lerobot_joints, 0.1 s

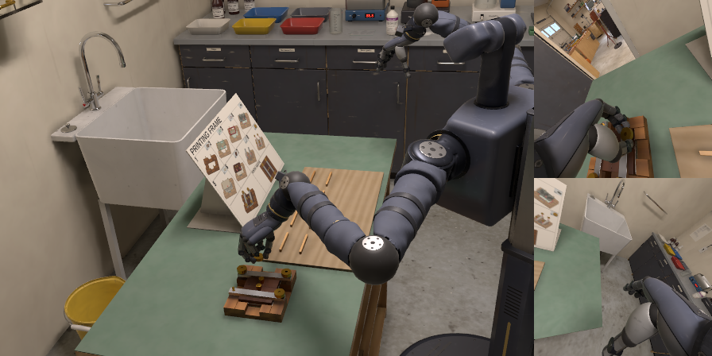R joints 97 54 -63 107 -106 97 -131, 537 -247 292, 0 0 -100, 100 0 0, 96, tips 15 -12 123, 21 106 124, 4 106 125, -13 107 122, -28 104 102. L joints 105 113 -106 130 49 -83 77, 335 538 79, 1 -1 -100, -53 -85 1, 17, tips 16 -30 124, 24 -64 125, 6 -62 125, -10 -43 56, -22 -42 51. Torso joints 657. Base. Camera -607 1228 966, 68 -54 -50, -65 -75 -8
{"right_j1.pos": 97.0, "right_j2.pos": 53.7, "right_j3.pos": -63.2, "right_j4.pos": 107.4, "right_j5.pos": -105.9, "right_j6.pos": 96.7, "right_j7.pos": -131.4, "right_grip.pos": 100, "right_thumb_x.pos": 14.9, "right_thumb_y.pos": -12.0, "right_thumb_z.pos": 123.1, "right_index_x.pos": 21.1, "right_index_y.pos": 105.6, "right_index_z.pos": 124.2, "right_middle_x.pos": 3.9, "right_middle_y.pos": 106.3, "right_middle_z.pos": 125.3, "right_ring_x.pos": -12.5, "right_ring_y.pos": 106.7, "right_ring_z.pos": 121.6, "right_little_x.pos": -28.1, "right_little_y.pos": 104.4, "right_little_z.pos": 102.2, "left_j1.pos": 105.5, "left_j2.pos": 112.9, "left_j3.pos": -106.0, "left_j4.pos": 130.2, "left_j5.pos": 48.8, "left_j6.pos": -83.2, "left_j7.pos": 77.4, "left_grip.pos": 18, "left_thumb_x.pos": 15.5, "left_thumb_y.pos": -30.5, "left_thumb_z.pos": 124.5, "left_index_x.pos": 23.8, "left_index_y.pos": -63.6, "left_index_z.pos": 124.8, "left_middle_x.pos": 6.5, "left_middle_y.pos": -61.8, "left_middle_z.pos": 125.4, "left_ring_x.pos": -10.1, "left_ring_y.pos": -43.4, "left_ring_z.pos": 55.7, "left_little_x.pos": -21.8, "left_little_y.pos": -41.8, "left_little_z.pos": 50.6, "t1.pos": 656.8, "forward.pos": 0.0, "left.pos": 0.0, "turn_left.pos": 0.0}

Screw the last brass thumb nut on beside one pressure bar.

{"right_j1.pos": 96.9, "right_j2.pos": 53.8, "right_j3.pos": -63.3, "right_j4.pos": 107.5, "right_j5.pos": -106.0, "right_j6.pos": 96.6, "right_j7.pos": -131.4, "right_grip.pos": 100, "right_thumb_x.pos": 14.9, "right_thumb_y.pos": -12.0, "right_thumb_z.pos": 123.1, "right_index_x.pos": 21.1, "right_index_y.pos": 105.6, "right_index_z.pos": 124.3, "right_middle_x.pos": 3.9, "right_middle_y.pos": 106.3, "right_middle_z.pos": 125.3, "right_ring_x.pos": -12.6, "right_ring_y.pos": 106.7, "right_ring_z.pos": 121.6, "right_little_x.pos": -28.2, "right_little_y.pos": 104.3, "right_little_z.pos": 102.2, "left_j1.pos": 107.0, "left_j2.pos": 108.1, "left_j3.pos": -107.7, "left_j4.pos": 122.4, "left_j5.pos": 47.9, "left_j6.pos": -94.8, "left_j7.pos": 94.1, "left_grip.pos": 2, "left_thumb_x.pos": 15.6, "left_thumb_y.pos": -43.6, "left_thumb_z.pos": 121.0, "left_index_x.pos": 23.2, "left_index_y.pos": -59.5, "left_index_z.pos": 124.2, "left_middle_x.pos": 6.0, "left_middle_y.pos": -54.4, "left_middle_z.pos": 122.4, "left_ring_x.pos": -10.0, "left_ring_y.pos": -43.0, "left_ring_z.pos": 55.6, "left_little_x.pos": -21.2, "left_little_y.pos": -40.9, "left_little_z.pos": 51.3, "t1.pos": 657.8, "forward.pos": 0.0, "left.pos": 0.1, "turn_left.pos": 0.0}
